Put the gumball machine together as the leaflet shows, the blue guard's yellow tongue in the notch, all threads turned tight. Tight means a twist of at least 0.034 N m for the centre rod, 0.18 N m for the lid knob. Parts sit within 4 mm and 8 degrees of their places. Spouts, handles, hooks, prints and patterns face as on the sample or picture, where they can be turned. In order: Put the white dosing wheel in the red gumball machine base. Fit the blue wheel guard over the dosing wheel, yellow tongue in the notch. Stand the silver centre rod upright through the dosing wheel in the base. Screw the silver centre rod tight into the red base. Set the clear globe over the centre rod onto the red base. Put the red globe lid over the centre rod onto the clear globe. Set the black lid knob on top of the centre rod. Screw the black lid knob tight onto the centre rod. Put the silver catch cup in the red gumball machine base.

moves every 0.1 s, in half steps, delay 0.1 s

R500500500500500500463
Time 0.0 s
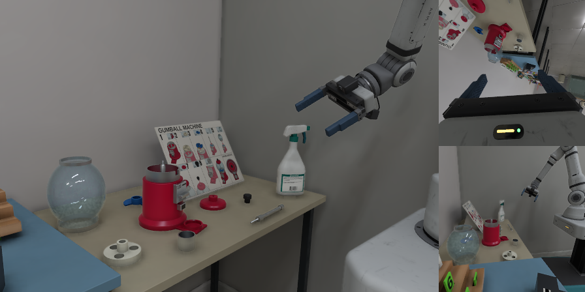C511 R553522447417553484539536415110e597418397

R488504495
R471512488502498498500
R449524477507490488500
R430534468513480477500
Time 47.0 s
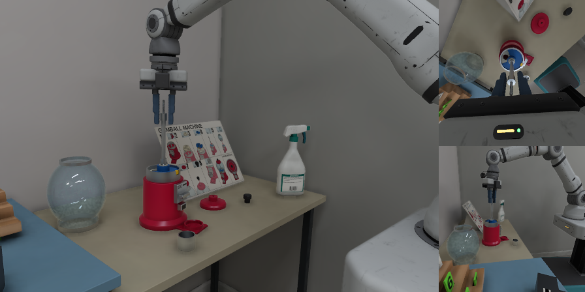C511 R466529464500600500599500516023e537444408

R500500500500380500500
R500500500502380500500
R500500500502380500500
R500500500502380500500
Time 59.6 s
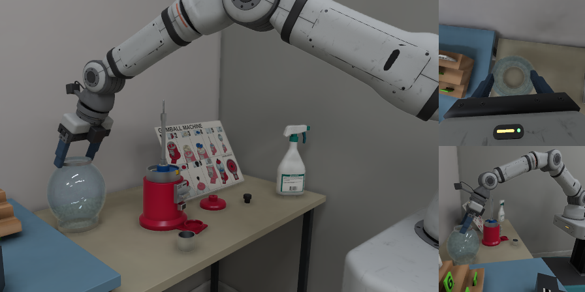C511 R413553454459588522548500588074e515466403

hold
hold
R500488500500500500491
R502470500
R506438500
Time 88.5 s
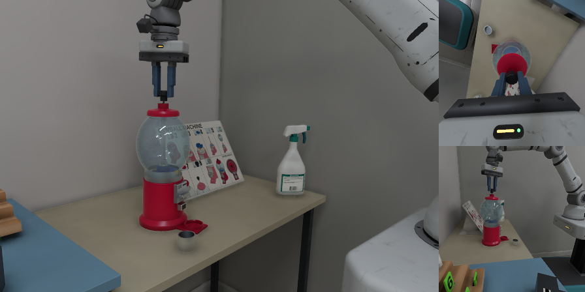C511 R466513464500600500403500526024e539441407

R500502500
R500502500
R502504500
R502506500498500500500
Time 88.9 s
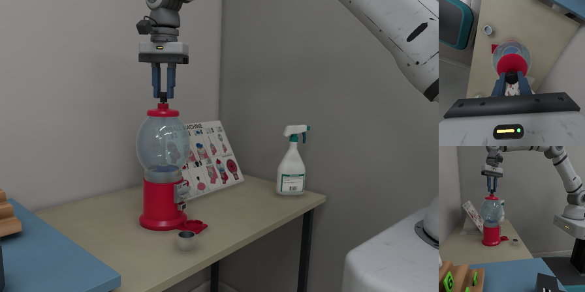C511 R466513464500600500403500526024e539441407

R500508500
R500510500
hold
R502508500498498498500
hold
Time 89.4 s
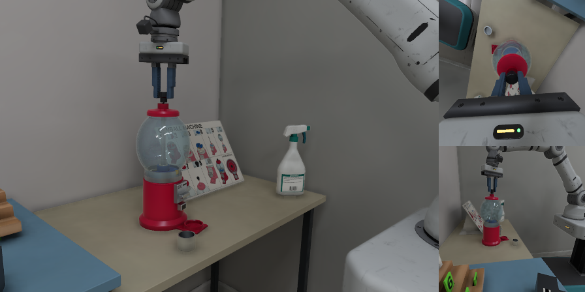C511 R466513464500600499404500526024e538442407

hold
R502506500500500498500
R500500500500500500500
hold
hold
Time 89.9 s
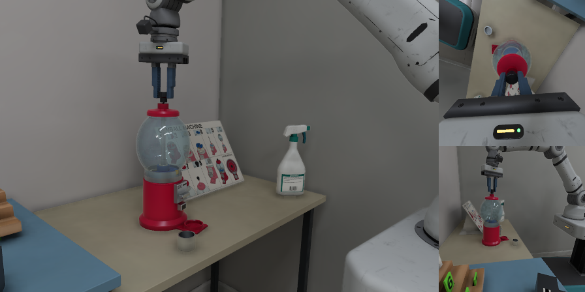C511 R466513464500600499403500526024e538442407

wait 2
R500500500500544500490
R500500500500590500500
R500500502498616498500
R500500502498618498500
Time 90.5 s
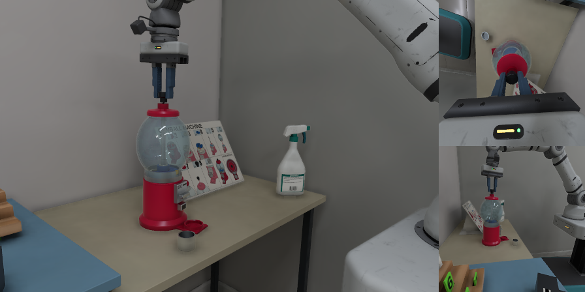C511 R466513464500600499415500552024e539441407

R500500500498618498500
R500500500498618498500
R500500500498618498500
R502500500498618498500
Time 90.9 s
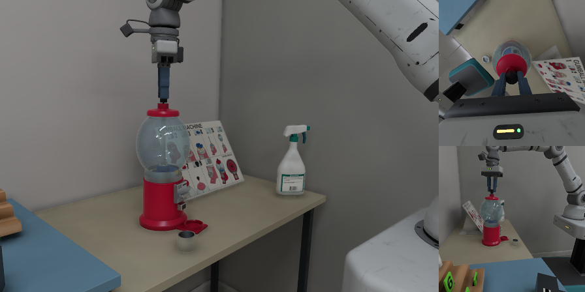C511 R466513464500600500480500598024e539442407

R502500500496618500500
R502500500496618500500
R500500500496618500500
R500500500498618500500
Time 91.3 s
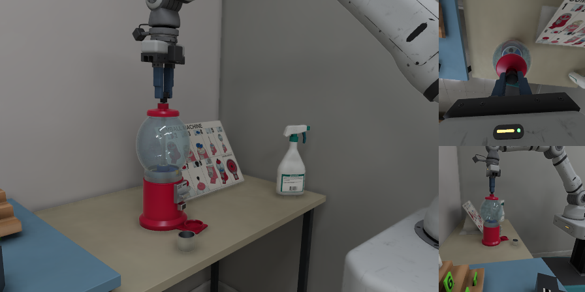C511 R466513464500600500558500581024e538442407

R502500500498618500500
R502500500498616500500
R500500500498616500500
R500500500498618500500
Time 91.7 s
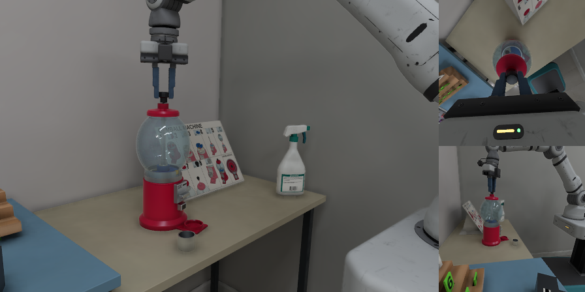C511 R466513464500600499599500514024e538442407

R500500500498618498500
R502500500498618498500
R502500500500618498500
R500500498498618498500
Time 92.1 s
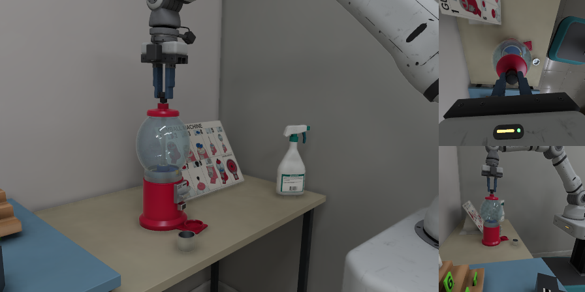C511 R466513464500600499578499437024e539442407

R500500498498618498500
R500500498498618498500
R500500500496618498500
R500500500498610498510
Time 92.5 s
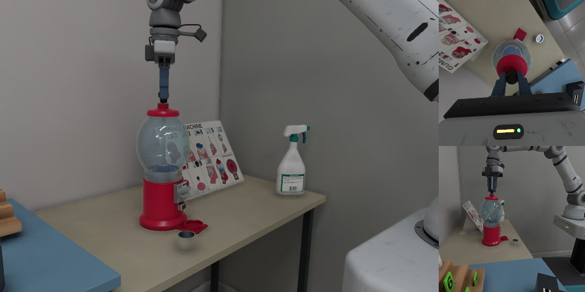C511 R466513464500600500507500400024e539441407

R500500500498572500509
R500500500498530500500
R500500500498506500500
R500500498500492500500
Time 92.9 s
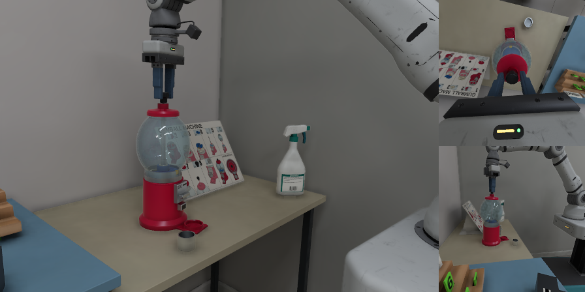C511 R466513464500600499456499410033e539442407

R500500498500454500500
R502498500500410500500
R500500500502386502500
R500500500502380502500
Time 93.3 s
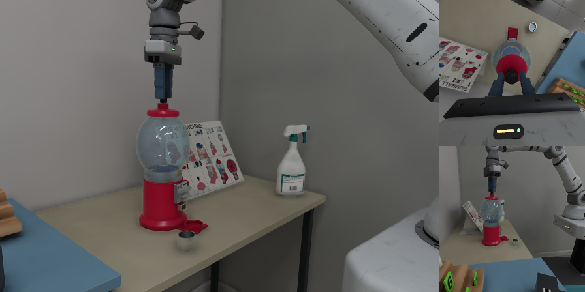C511 R466513464500600499484499401033e538442407

R500498498500380502500
R500498500500378500500
R500500500500380500500
R500500500502380502500
